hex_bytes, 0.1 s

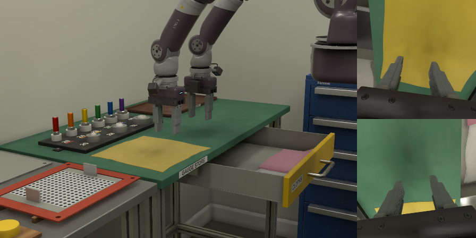R 66 350 1513, -1 100 1, 84 1 -54, 50. L -35 351 1341, 1 100 0, -84 1 54, 50. Base. Camera 1262, 0 23 97, 100 1 0

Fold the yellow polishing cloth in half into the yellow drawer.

7F27FD80080080080076780B80280280080080076E86993D800
